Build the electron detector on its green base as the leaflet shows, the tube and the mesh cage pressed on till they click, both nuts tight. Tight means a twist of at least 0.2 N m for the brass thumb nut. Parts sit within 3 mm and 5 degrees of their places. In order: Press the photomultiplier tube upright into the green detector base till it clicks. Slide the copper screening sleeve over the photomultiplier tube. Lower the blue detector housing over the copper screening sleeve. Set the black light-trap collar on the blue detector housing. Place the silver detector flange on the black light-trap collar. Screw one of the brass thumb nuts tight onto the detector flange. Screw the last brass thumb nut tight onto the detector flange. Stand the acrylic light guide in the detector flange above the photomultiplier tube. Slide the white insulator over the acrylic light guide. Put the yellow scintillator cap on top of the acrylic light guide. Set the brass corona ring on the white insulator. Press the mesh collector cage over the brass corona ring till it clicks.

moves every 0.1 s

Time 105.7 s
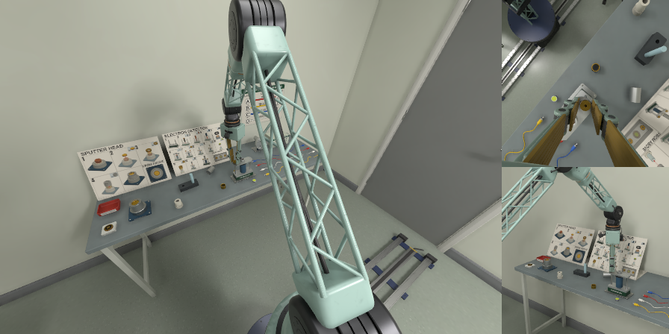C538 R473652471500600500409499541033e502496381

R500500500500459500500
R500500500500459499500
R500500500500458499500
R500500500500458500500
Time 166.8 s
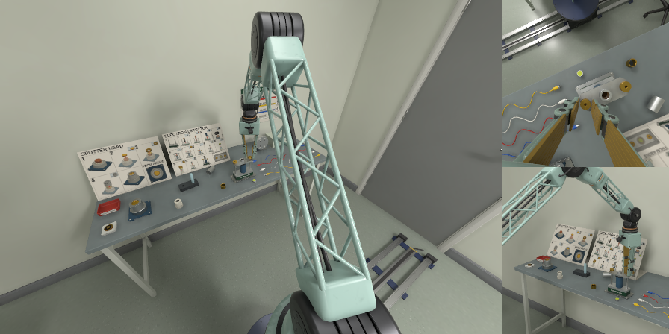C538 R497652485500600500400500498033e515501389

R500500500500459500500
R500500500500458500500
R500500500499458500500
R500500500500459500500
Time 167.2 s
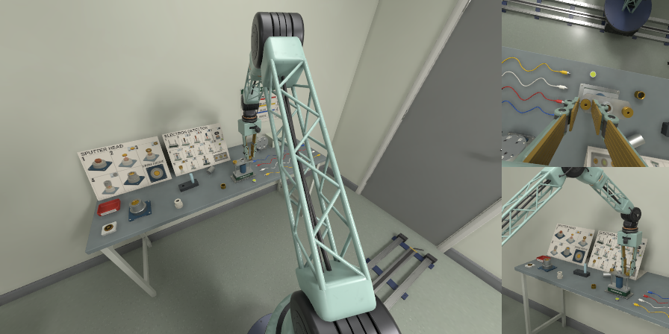C538 R497652485500600500419500441033e515501389

R500500500500459500500
R500499499500459500500
R500500500500459500500
R500501500500458500500
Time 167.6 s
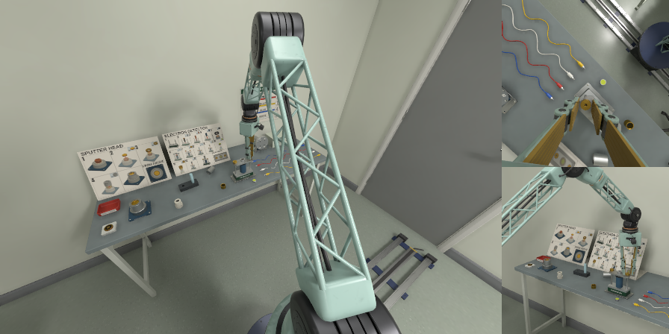C538 R497652485500600500468500405033e515501389

R500500500500458500500
R500500500500459500500
R500500500500459500500
R500500500500459500500
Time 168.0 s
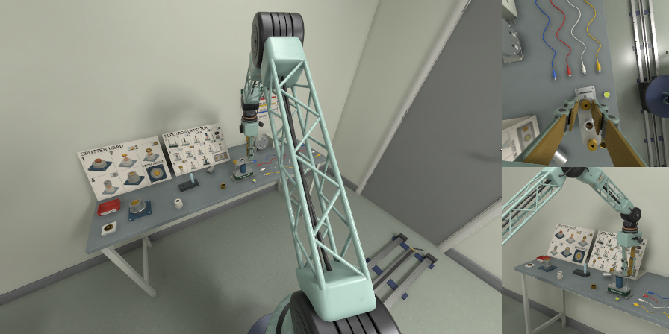C538 R497652485500600500528500404033e515501389

R500500500500459500500
R500500500500459500500
R500500500500458500500
R500500500500458500500
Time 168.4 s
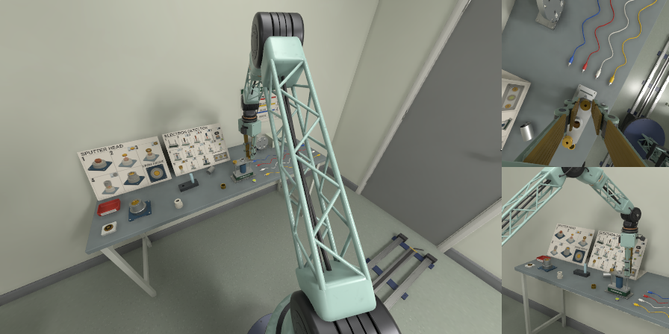C538 R497652485500600500578500437033e515501389

R500500500500459500500
R500500500500459500500
R500500500500462500500
R500500500500477500500
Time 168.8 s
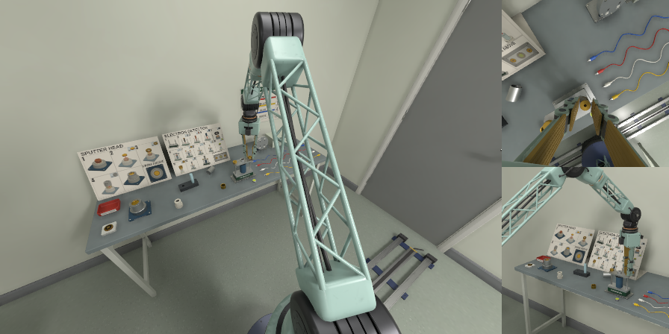C538 R497652485500600500599500489033e515501389

hold
hold
R500500500499501500467
hold
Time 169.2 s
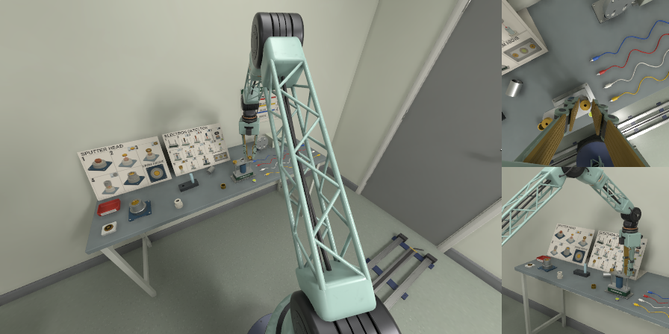C538 R497652485500600499600500491030e515501389

hold
hold
R500500500501504500500
R500500500501519500500
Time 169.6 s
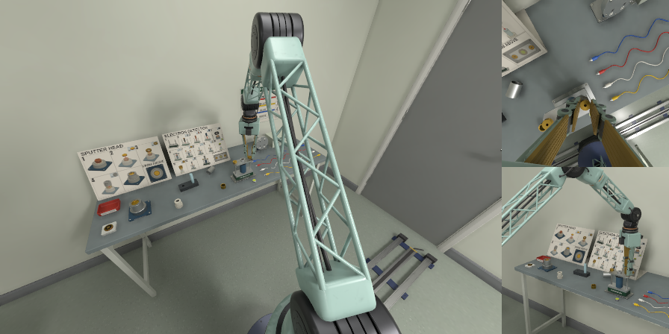C538 R497652485500600500599500485025e515501389

R500500500500533500500
R500500501499540500500
R500500500500542500500
R500500500501542500500
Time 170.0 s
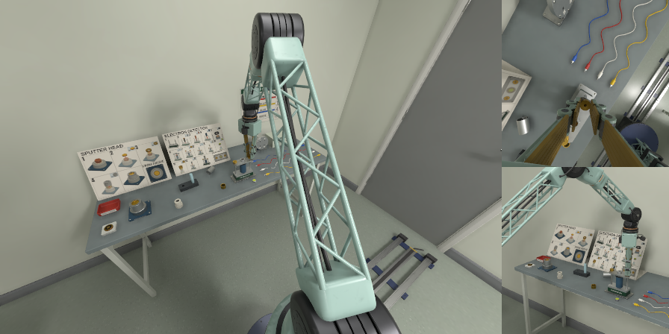C538 R497652485500600500574500433025e515501389

R500500500500541500500
R500500501500541500500
R500500501500541500500
R500500501500542500500
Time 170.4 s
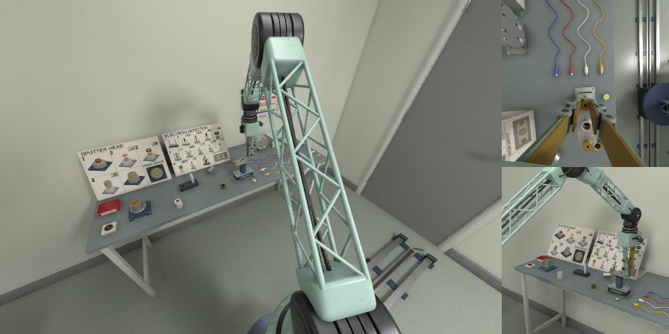C538 R497652485500600500523500403025e515501389

R499500501500542500500
R499500501500541500500
R499500501500541500500
R500500501500541500500
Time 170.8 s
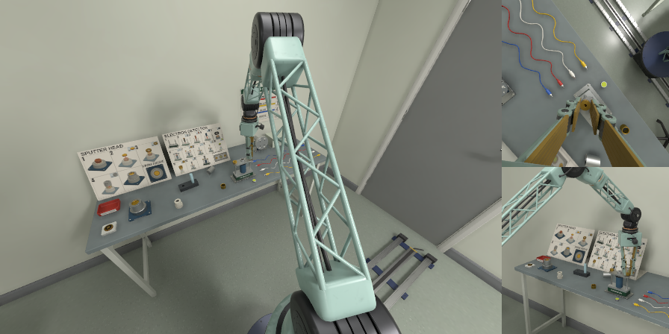C538 R497652485500600500463500407025e515501389

R500500501500542500500
R500500501500541500500
R499500502500541500500
R500500502500542500500
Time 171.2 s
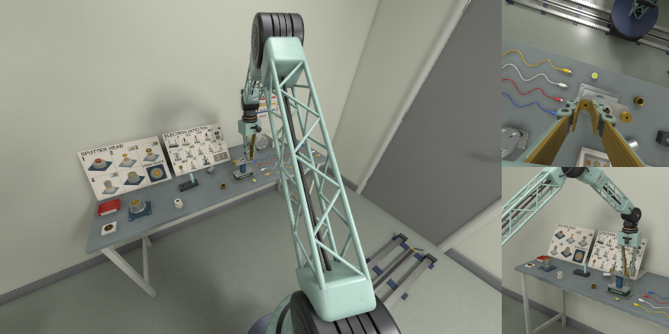C538 R497652485500600499417500445025e515501389

R500500502501542500500
R500500502501541500500
R500500502501541500500
R500500502500542500500
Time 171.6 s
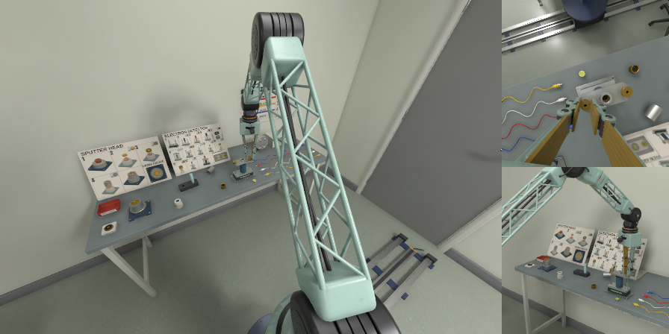C538 R497652485500600499400500502025e515501389

R500500502501542500500
R500500502501541500500
R500500502500541499500
R500500502500542500500
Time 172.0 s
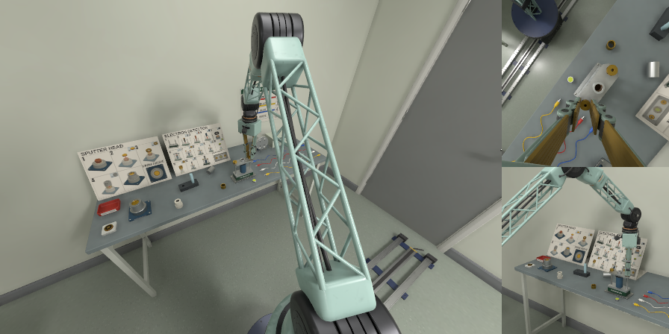C538 R497652485500600499420501559025e515501389

R500500502501542500500
R501500502501541500500
R501500502500541500500
R501500501500541500500
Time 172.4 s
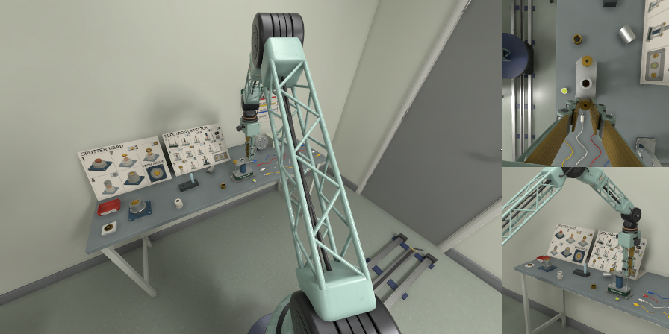C538 R497652485499600499468501595025e515501389

R501500501501541499500
R501500501500542499500
R501500501500542500500
R501500501500542500500
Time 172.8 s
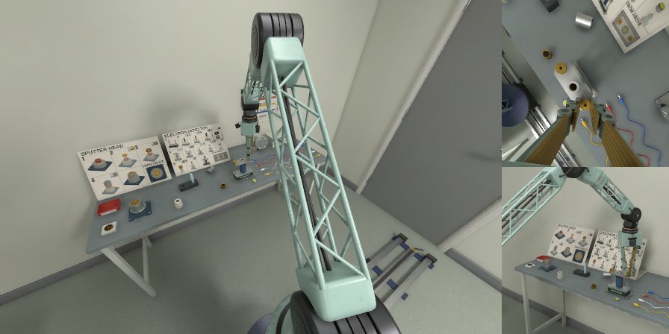C538 R497652485500600499528501596025e515501389

R501500501500541500500
R501500501500541499500
R501500501500541499500
R501500501500541500500
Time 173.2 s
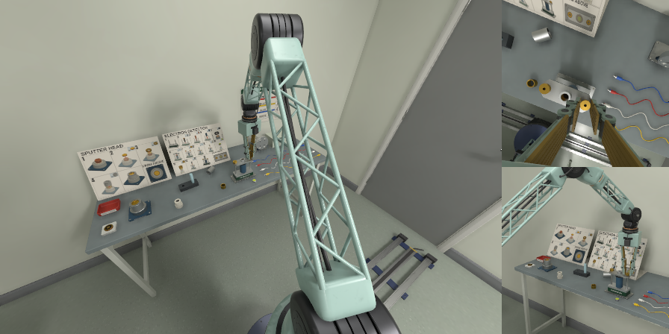C538 R497652485500600499578501563025e515501390

R501500501501535500500
R501500500501520500500
hold
hold
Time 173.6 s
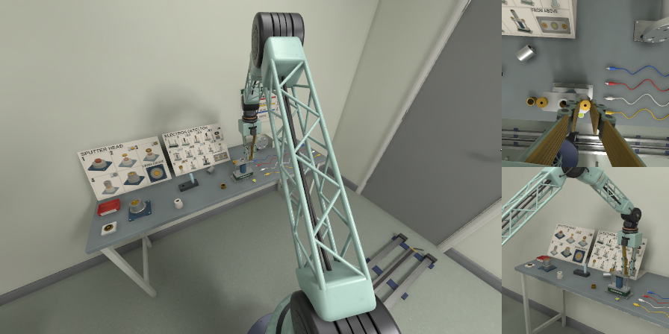C538 R497652485500600500591501541025e515501389

R500500501500499499510
R500500501500500499508
R500500501500500500500
R501500500
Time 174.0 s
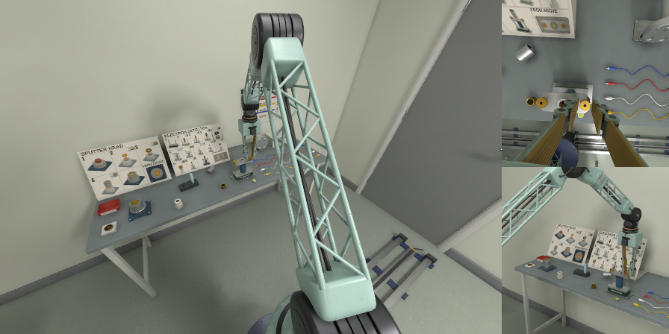C538 R497652485500600499591500541035e515501390

R500500500500498500500
R500500500500485500500
R500500500500469500500
R500500500500460500500
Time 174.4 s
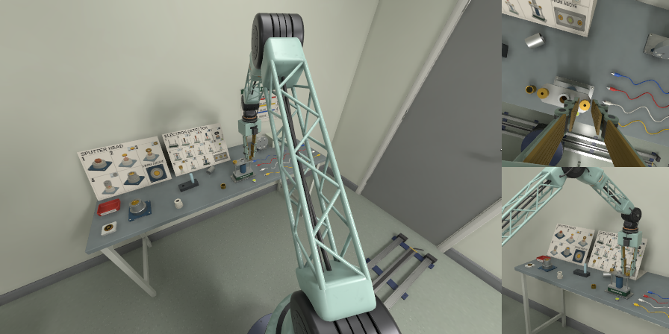C538 R497652485500600499575500566033e515501390

R500500500500457500500
R500500500500457500500
R500500500500458500500
R500500500500459500500
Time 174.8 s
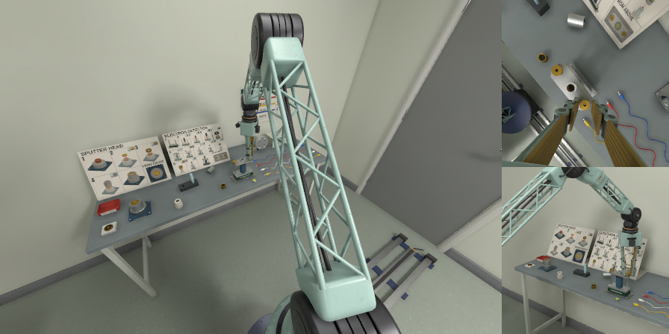C538 R497652485500600500523500597033e515501389

R500500500500459500500
R500500500500459500500
R500500500500459500500
R500500500500459501500
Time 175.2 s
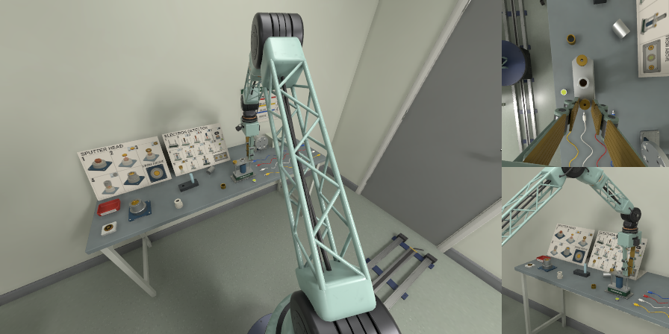C538 R497652485500600500463500593033e515501389

R500500500500459501500
R500500500500459500500
R500500499500459500500
R500500499500460500500
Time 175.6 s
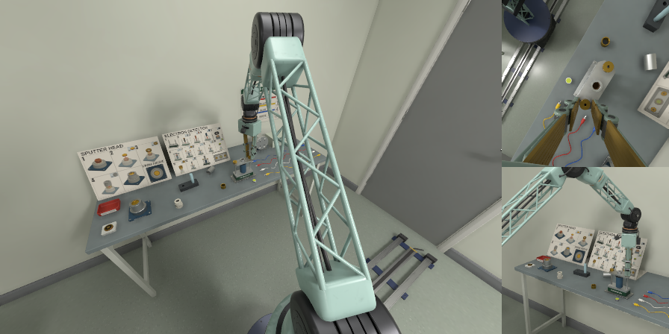C538 R497652485500600500417500555033e515501389

R500500500500460500500
R500500500500459500500
R500500500500459500500
R500500500500459500500
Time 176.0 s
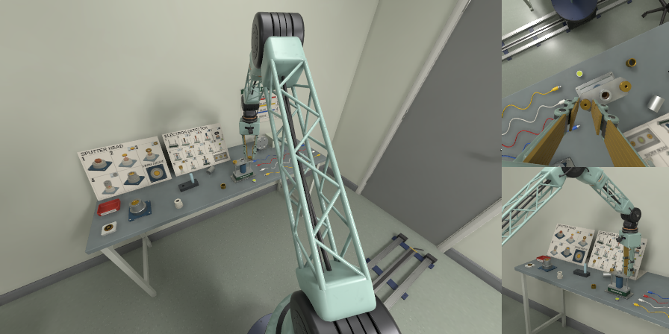C538 R497652485500600500400500499033e515501389

R500500500500459500500
R500500500500459500500
R500500500500459500500
R500500500500459500500
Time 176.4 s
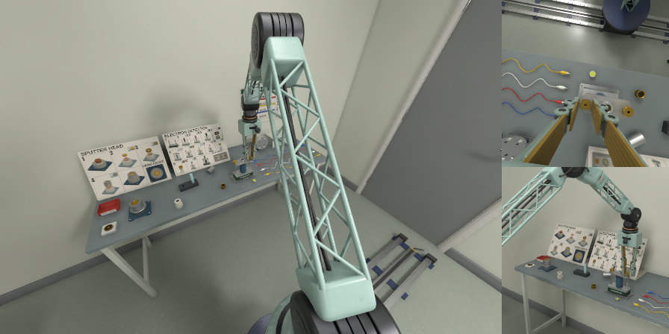C538 R497652485500600500418500442033e515501389

R500500500500460500500
R500500500500471500500
hold
R500500500500498500500
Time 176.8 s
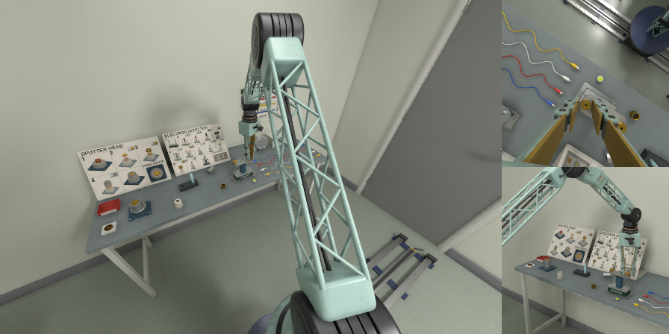C538 R497652485500600500442500418033e515501389

R500500500500501500467
R500500500
R500500500500500500500
hold
hold
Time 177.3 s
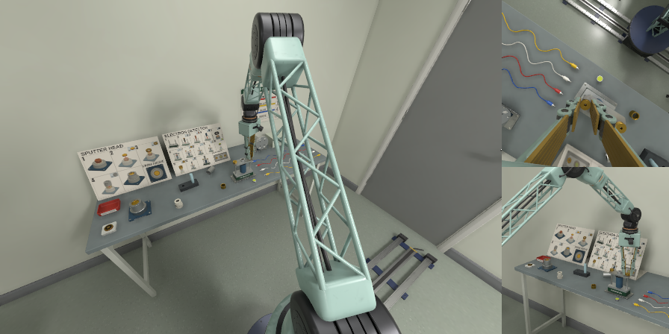C538 R497652485500600500442499418025e515501389

hold
hold
R500500501500512500500
R500500501500529500500
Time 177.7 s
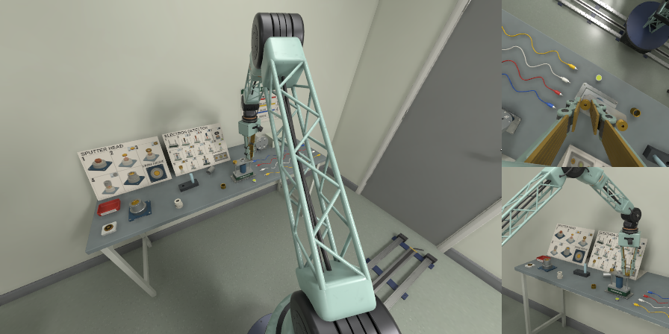C538 R497652485500600500433499426025e515501389

R501500501500539500500
R501500501500542500500
R500500501500543499500
R500500501500542499500
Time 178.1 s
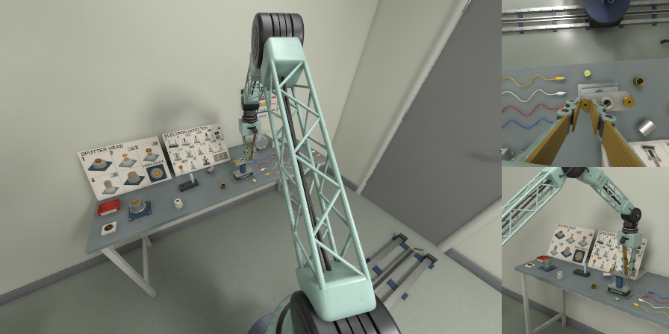C538 R497652485500600499403500477025e515501389

R500500501500542500500
R500500500501542500500
R500500501501542500500
R500500501500542500500
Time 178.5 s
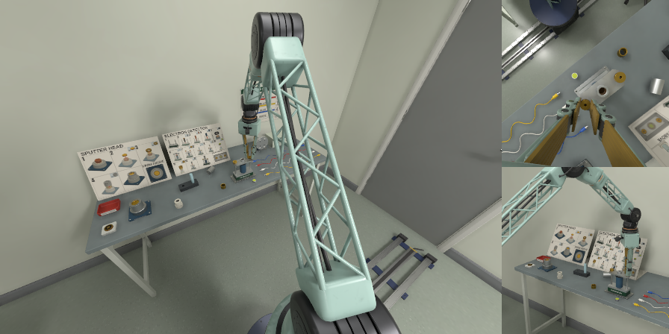C538 R497652485500600500407500538025e515501389

R500500501500542500500
R500500501500542500500
R500500501500542500500
R500500501500541500500
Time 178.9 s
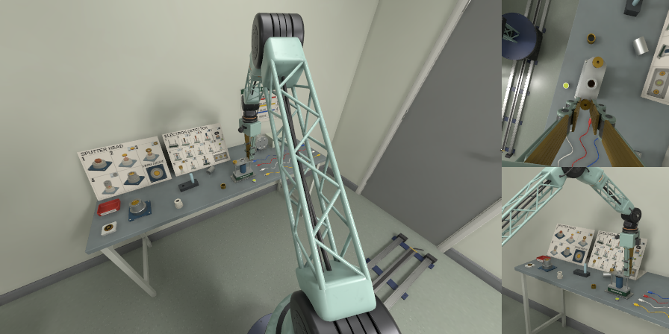C538 R497652485500600499446500584025e515501389

R500500501500542499500
R500500501500541499500
R500500501500539500500
R500500501500536500500
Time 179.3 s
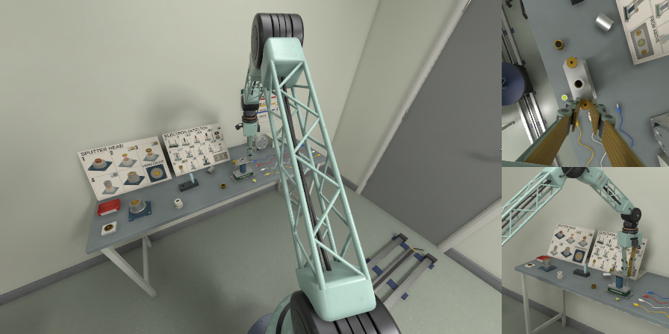C538 R497652485500600499501501600025e515501390

R500500501500533500500
R499500501501531500500
R500500501501529500500
R500500501501528500500
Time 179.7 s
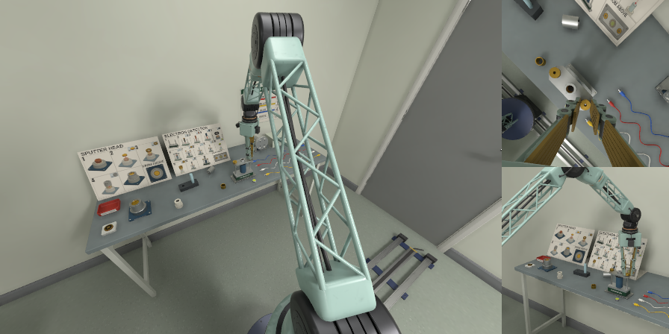C538 R497652485500600500542500591026e515501389

R500500501500527500500
R500500501500527500500
R500500501500527500500
R500500501500524500500
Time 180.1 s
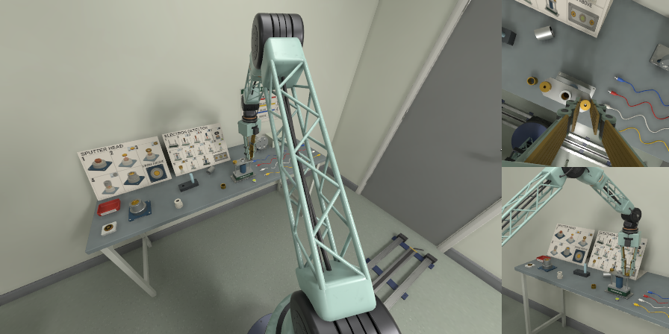C538 R497652485500600499573501569025e515501390

R500500501501515500500
hold
hold
R500500501500501500510
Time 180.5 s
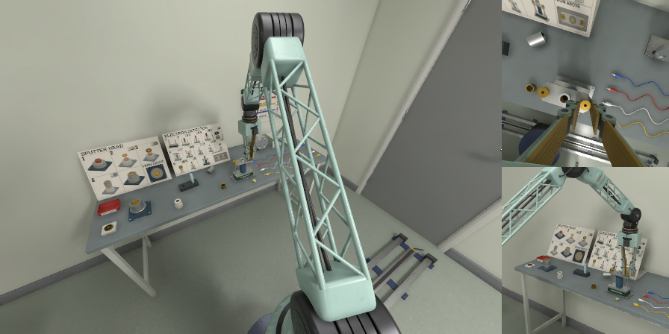C538 R497652485500600500579500562025e515501389

R500500501500501500509
hold
hold
hold
hold
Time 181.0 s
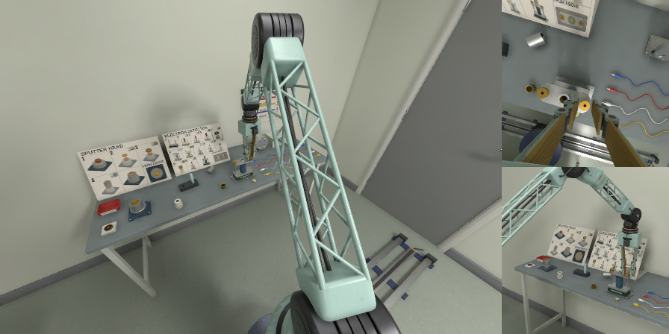C538 R497652485500600500579500561034e515501389

R500491500
R499482499
R494475496
R485477493500499500506
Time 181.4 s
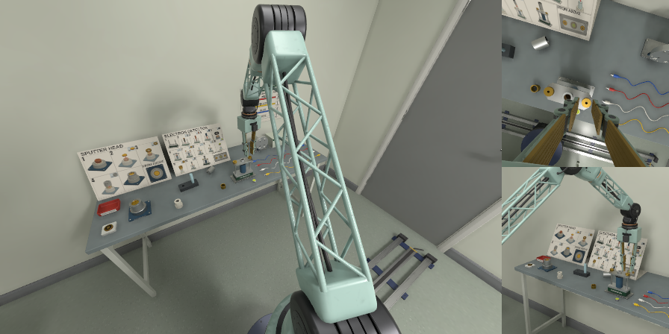C538 R495645484499600500579500561034e515498387

R471486487502498503500
R459494481505496506500
R454502477508495509500
R451505476510493511500
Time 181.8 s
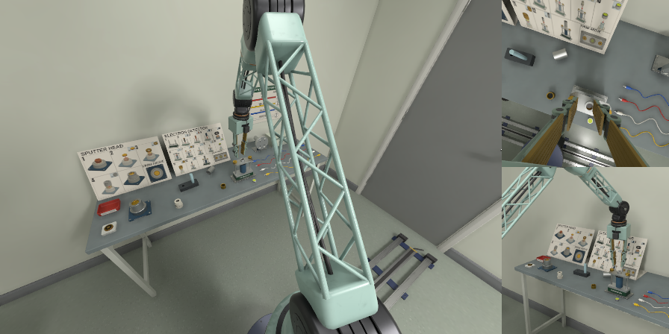C538 R478643476491599509575501566040e511490378

R450507476510493513500
R451506477510493513500
R457506479509494512500
R463505482507494511500
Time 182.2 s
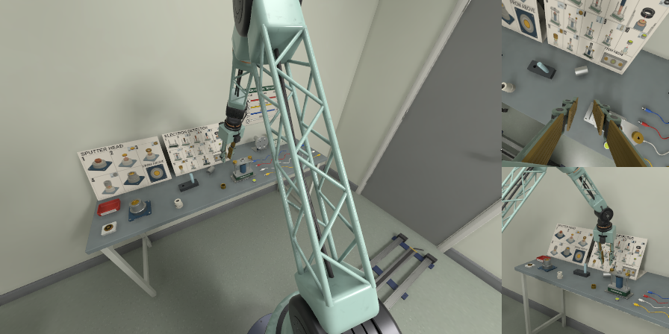C538 R459646467475594521568502573040e506483370

R467504484506495510500
R472505487505495509500
R475503488505496508500
R477503490505496507500
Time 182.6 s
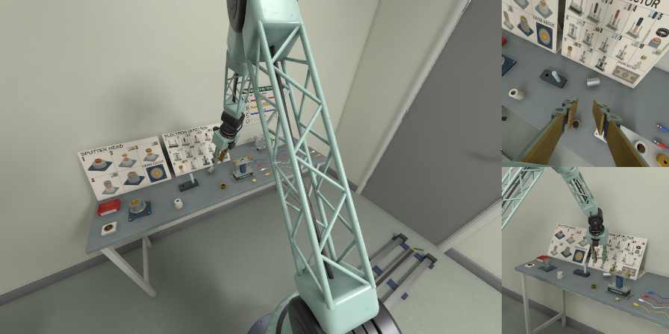C538 R447648461464589527564503577040e503482367

R477503489505496507500
R478503489504496507500
R478503490504497507500
R477504490504497506500
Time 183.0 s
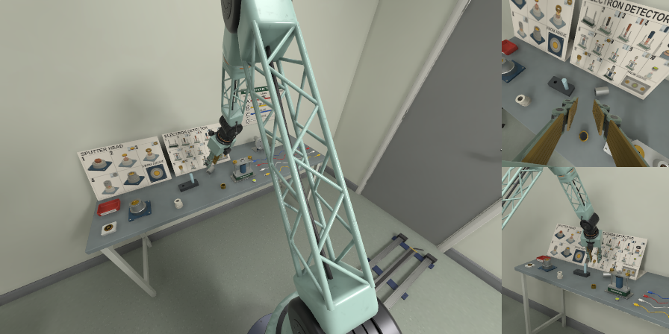C538 R438649457455584530560503580040e501482366

R477504490505496506500
R476505490505496507500
R473507490506496508500
R470509488506496508500
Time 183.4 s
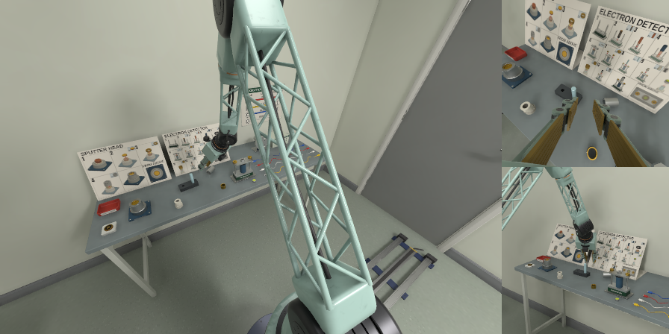C538 R427651452446577534555501583040e496484367

R468511490506496507500
R466516493505496506500
R467520496504497505500
R476519500
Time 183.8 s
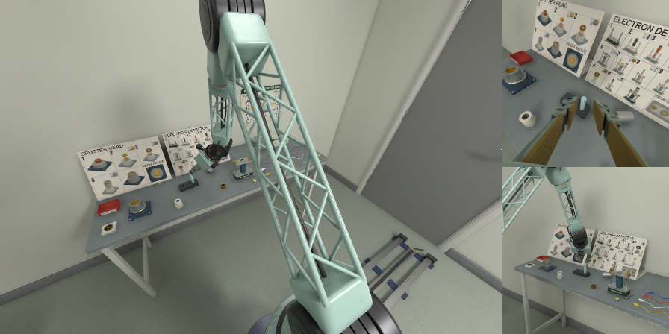C538 R414658450440571536552500586040e488491371

R487513502
R495506502
hold
hold
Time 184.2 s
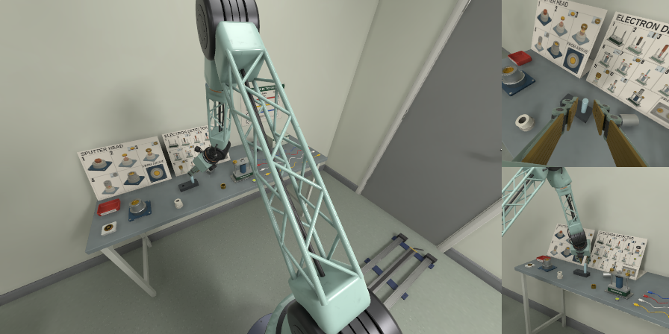C538 R411660451439571537551500586040e485494374

hold
R496507503
R492513505
R487520508
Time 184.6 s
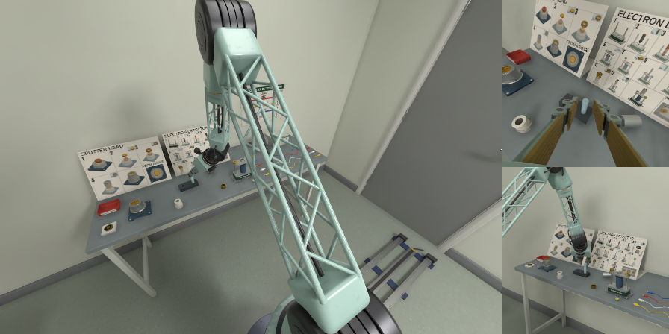C538 R409664452439571536551500586040e484497375

R486520508
R488518507
R491513505
R496505502
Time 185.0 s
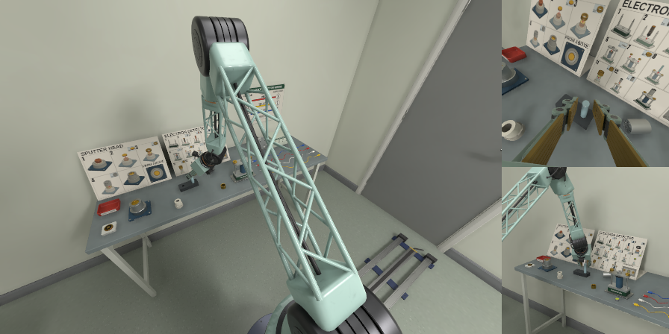C538 R405671455439571536551500586040e479504379

hold
R500500500
R500500500500500500460
hold
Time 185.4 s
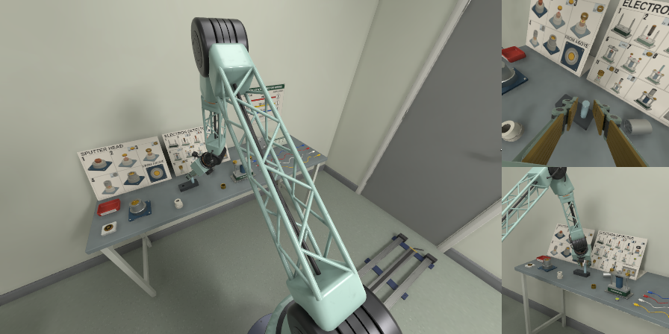C538 R405671455439571536551500586036e479504379

hold
hold
hold
hold
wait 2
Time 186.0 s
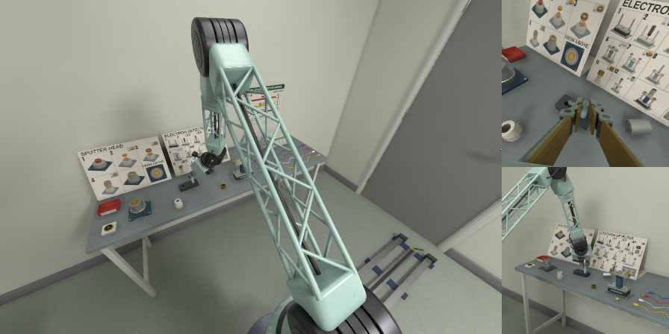C538 R405671455439571536551500586016e479504379

R500491500
R500480500
R504467500
R508461502500500500500
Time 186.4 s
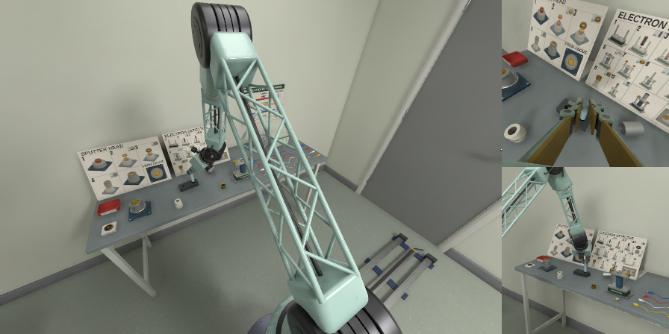C538 R406661455439570537552500586016e481499376

R520459506500503500500
R532463509499506500500
R542469511499508500500
R547475513500509500500
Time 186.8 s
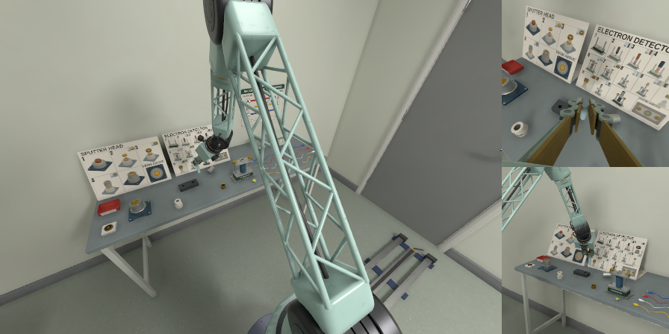C538 R419647458443571541559500581016e491487368

R549480513500510500500
R549482514500511500500
R550485514500511499500
R551485515500511499500
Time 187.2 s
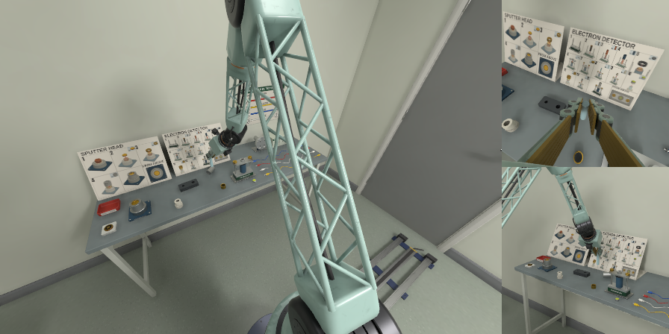C538 R440639464449570549570501571016e503480365

R551486514500511499500
R551485514500512499500
R551486514500512498500
R551486514500511498500
